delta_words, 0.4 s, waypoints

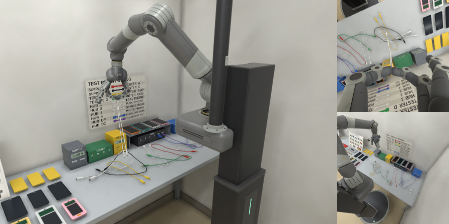R -281 318 1263, -6 100 -3, -95 -6 -31, 0, tips 0 -13 159, 30 94 176, 0 6 159, -30 95 176. Base. Camera 721, 0 30 96, 100 -1 0

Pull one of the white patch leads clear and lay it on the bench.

R left 10 away 13 tipaway 0t500515490i500500500m500480486r500500500 B500500500
